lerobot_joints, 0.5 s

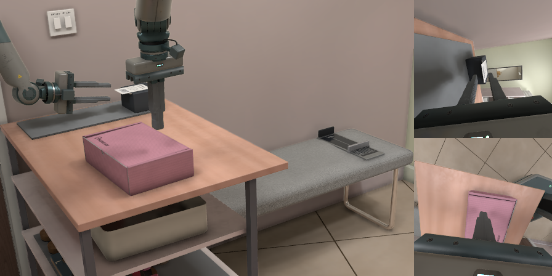R joints 87 -1 -123 76 97 -53 -24, 597 82 884, -1 7 -100, -99 -16 0, 0. L joints 48 60 -121 70 -64 -62 81, 614 623 828, 98 11 -18, 18 2 98, 33. Torso joints 850. Base. Camera 178 -1142 1331, 38 85 -36, 90 -42 -5
{"right_j1.pos": 87.1, "right_j2.pos": -0.9, "right_j3.pos": -123.4, "right_j4.pos": 76.2, "right_j5.pos": 97.2, "right_j6.pos": -53.3, "right_j7.pos": -23.6, "right_grip.pos": 0, "left_j1.pos": 48.4, "left_j2.pos": 59.9, "left_j3.pos": -120.9, "left_j4.pos": 69.7, "left_j5.pos": -64.4, "left_j6.pos": -61.7, "left_j7.pos": 80.9, "left_grip.pos": 26, "t1.pos": 849.8, "forward.pos": 0.0, "left.pos": 0.0, "turn_left.pos": 0.0}

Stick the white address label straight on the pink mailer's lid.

{"right_j1.pos": 87.1, "right_j2.pos": -0.9, "right_j3.pos": -123.4, "right_j4.pos": 76.1, "right_j5.pos": 97.2, "right_j6.pos": -53.3, "right_j7.pos": -23.7, "right_grip.pos": 0, "left_j1.pos": 49.2, "left_j2.pos": 57.4, "left_j3.pos": -119.8, "left_j4.pos": 65.2, "left_j5.pos": -63.6, "left_j6.pos": -58.0, "left_j7.pos": 81.9, "left_grip.pos": 20, "t1.pos": 849.8, "forward.pos": 0.0, "left.pos": 0.0, "turn_left.pos": 0.0}
